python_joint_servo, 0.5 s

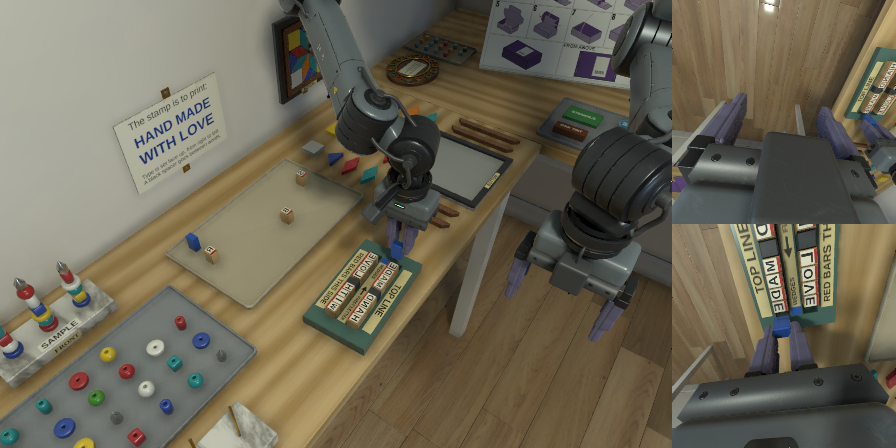R joints 10 16 -62 86 -51 -69 -74, 237 -25 76, 0 0 -100, 8 -100 0, 19. L joints -15 -9 12 115 -35 -100 21, 330 240 216, 0 0 -100, 0 -100 0, 94. Torso joints 772. Base. Camera 778 247 725, -56 -43 -71, -60 80 -1
right.servo_j([0.176, 0.284, -1.084, 1.493, -0.886, -1.197, -1.289])
right.gripper.move(0.019)
left.servo_j([-0.266, -0.158, 0.203, 2.005, -0.604, -1.741, 0.358])
left.gripper.move(0.094)
torso.move(0.772)
base.move(0.000, 0.000, 0.000)

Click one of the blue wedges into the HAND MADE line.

right.servo_j([0.200, 0.283, -1.133, 1.447, -0.822, -1.154, -1.310])
right.gripper.move(0.009)
left.servo_j([-0.266, -0.159, 0.204, 2.005, -0.604, -1.741, 0.358])
